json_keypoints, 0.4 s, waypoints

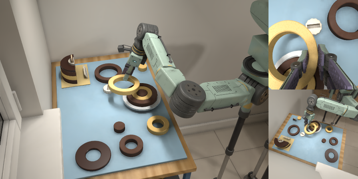R 676 -283 117, 33 -14 -93, -37 -93 0, 19. Base. Camera 876 737 943, -17 -73 -66, -97 23 0
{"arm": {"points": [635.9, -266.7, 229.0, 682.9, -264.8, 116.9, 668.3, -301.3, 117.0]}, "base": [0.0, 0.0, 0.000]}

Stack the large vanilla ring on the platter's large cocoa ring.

{"arm": {"points": [561.4, -255.2, 217.4, 607.3, -255.4, 105.0, 592.7, -289.0, 105.1]}, "base": [0.0, 0.1, 0.000]}
